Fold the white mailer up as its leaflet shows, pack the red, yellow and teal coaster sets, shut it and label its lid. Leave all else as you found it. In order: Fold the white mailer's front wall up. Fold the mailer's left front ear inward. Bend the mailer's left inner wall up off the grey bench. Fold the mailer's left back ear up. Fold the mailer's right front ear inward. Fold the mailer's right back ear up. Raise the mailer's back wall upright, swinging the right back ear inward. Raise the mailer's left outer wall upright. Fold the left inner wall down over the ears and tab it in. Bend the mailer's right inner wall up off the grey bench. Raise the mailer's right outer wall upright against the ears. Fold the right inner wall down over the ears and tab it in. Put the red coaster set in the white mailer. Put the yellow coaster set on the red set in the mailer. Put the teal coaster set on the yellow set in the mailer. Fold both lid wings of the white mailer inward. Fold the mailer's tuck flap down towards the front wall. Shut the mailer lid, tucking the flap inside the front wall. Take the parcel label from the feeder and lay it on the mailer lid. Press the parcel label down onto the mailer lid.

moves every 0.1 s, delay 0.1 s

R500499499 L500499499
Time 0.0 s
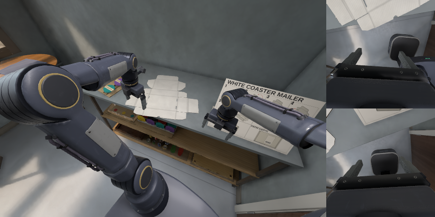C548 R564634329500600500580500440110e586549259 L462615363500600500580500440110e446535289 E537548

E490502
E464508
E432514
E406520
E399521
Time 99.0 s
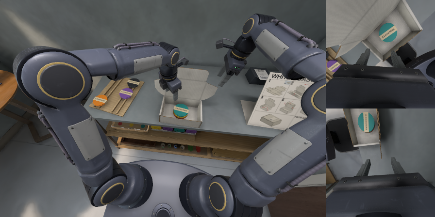C554 R567599363485599504519498598061e580541282 L506611355514599508544502410060e448535293 E507554

L470474530499532501500
L471478537500531501500
L473481539500530501500
L477485534500526501500
L484490524500519500500
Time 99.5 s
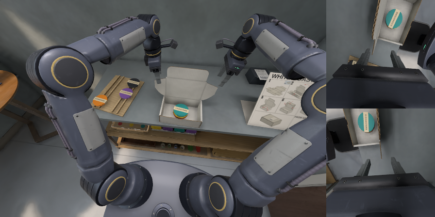C554 R567599363485599504519498598061e580541282 L492600373514599499492500400060e446541304 E507554

L492494513500510500500
hold
hold
L499500498501500500500
L499499499
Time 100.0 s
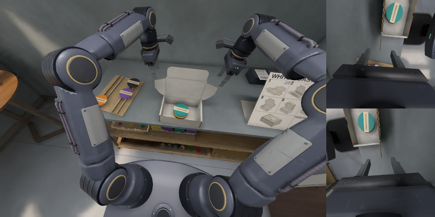C554 R567599363485599504519498598061e580541282 L490599377514599498483501401060e447543307 E507554

R499500499500500500485 L499500499500500500485
R499505499499500499500 L500506500
R499512499498499499470 L500513500500500500470
R499521500 L500521499
R500526499500500500468 L500526499500500500482
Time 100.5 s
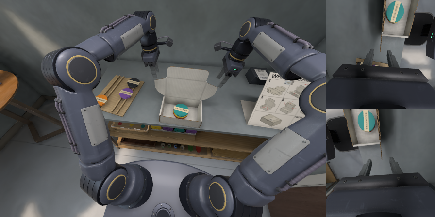C554 R567604363486599502518500598038e580542283 L490604377514599498483501402030e446544308 E507554

R500528498500500500500 L500528499
R500525499 L499525499
R499519499 L499519499
R499511499500500500480 L499511499501500500480
hold
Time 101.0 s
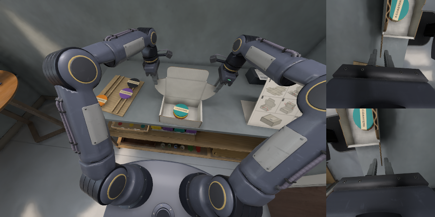C554 R567615363486599502518500598014e581543284 L490615377514599498483500402013e446545309 E507554

hold
R500500499 L500500500
L500500499500499500500
R499500497500503500500 L500500498500496500500
R499500495501508500500 L499500495501491500500e503496493
R497500491501516500500 L499500491501483500500e502492488
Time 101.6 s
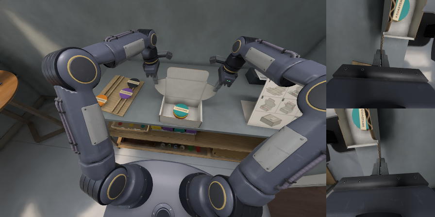C554 R567616362487599504523500597002e581542283 L490616376514599499488501401002e446544308 E507554

R496500488501524500500 L500500488501476500500
R493500486500532500500 L502500485501468499500
R490500484501539500500 L504501482501462499500
R486500484501543500500 L507501480501457499500
R484500485501545501500 L510501480500455499500
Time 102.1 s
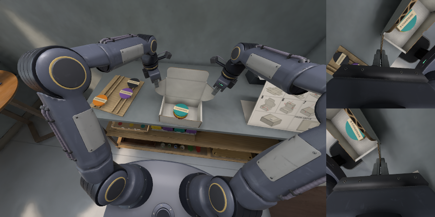C554 R564616356490599512568498573002e579538275 L490616370513599508539503408002e445539300 E507554

R482500488501545501500 L513501482500454498500
R480500491501545501500 L515501484500455498500
R481501494501542501500 L515501488501458498500
R482501496502539502500 L515502490502462497500
R485502495505532502500 L513503491504468497500
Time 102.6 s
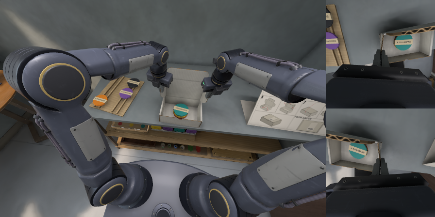C554 R554616351502598519600499497002e573534269 L498616362505598519595501468002e453534289 E507554

R488504494508525501500 L509505491507475496500
R492507490513515499500 L504508488512485496500
R496510486517506498500 L499511486517494496500
R498514484520501496500 L496515484521499496500
R499515485522501496500 L495516485523500496500
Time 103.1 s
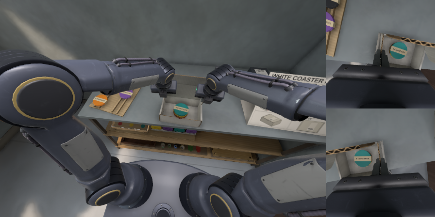C554 R550621346509590543597502475002e574532258 L500621356506589544600497491002e451530278 E507554

R499515487520501497500 L496516487520499497500e516495471
R499514488517501497500 L497515490518499497500
R499513491515501497500 L498517492516499497500
R499510493512501498500 L498514493512499498500
R499506495508501500500 L498507495507499499500
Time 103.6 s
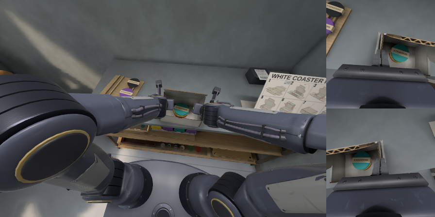C554 R549628341514571569597504476002e573531256 L500628351512571570599494489002e473531259 E507554

L498503497
R499499499501500500500 L497501499
R499499500
hold
hold
hold
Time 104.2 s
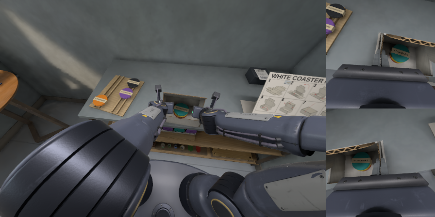C554 R549629341514569571597505476002e572531256 L499629350511569571599494489002e481534253 E507554

hold
R499498500
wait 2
R499499499
hold
L499500500500500500520
L499499502
L500498504500501500523
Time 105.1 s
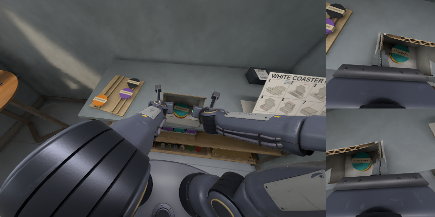C554 R549629341514569571597505476002e572531256 L499629350512569571599494489002e481534253 E507554

L499496502
L499492497
L498485489501501501500
L495480485499501500525
L491484488490500495500
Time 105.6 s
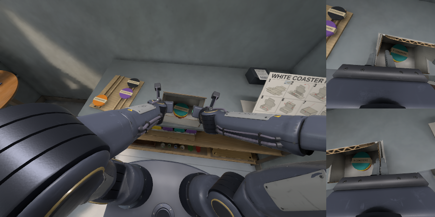C554 R549629341514570570597505476002e572531256 L499625348512569571599495488032e470530256 E507554

L487489494481499489500
L485490498477498485500
L486490498476498484500
L488491498476498484500
L489490498476499484500
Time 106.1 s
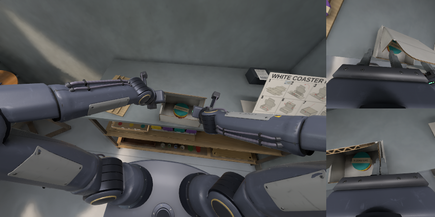C554 R549629341514570570597505476002e573531256 L492619346528585545596471497050e434530267 E507554

L490490499474499481500
L493490500473498476500
L496489502471497471500
L498487503471497468500
L500486505470496466500
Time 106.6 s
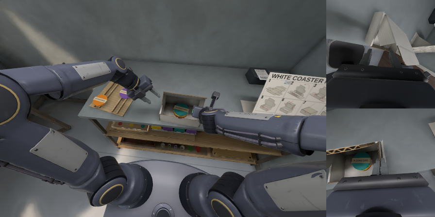C554 R549629341514570570597505476002e573531256 L488613347566575502572436526050e435532278 E507554

L500486505469496465500
L501487505470496466500e511520555
L501488504470496466500
L506489503471496468490
L516490500476497474500
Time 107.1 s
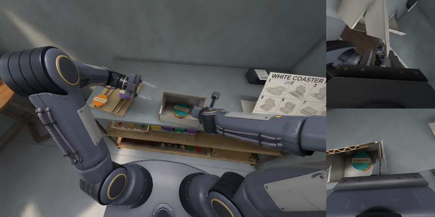C554 R549629341514570570597505476002e573531256 L489607350597518482525431568050e439542304 E507554

L526492497485499483472
L530496494493500492500
L527499494498500498471
L522500494
L514500496500500500485
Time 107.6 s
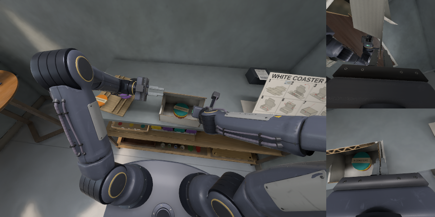C554 R549629341514570570597505476002e573531256 L502605348598500482514438577014e442545309 E507554

L507499497
hold
hold
R500498500501500500520
R500498501 L501500499
R500497500500501500523
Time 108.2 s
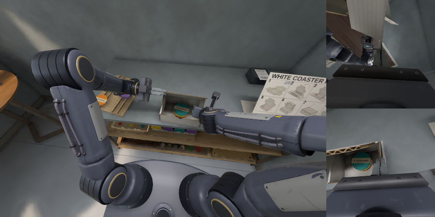C554 R549629341514570570597505475002e573531256 L503605348598500481514438577002e442544309 E507554

R499495496
R497492489
R496488480501499499500 L500500498502500500500
R503485476498499499500 L500501497506500499500
R521484480492499501500 L500503496511500498500
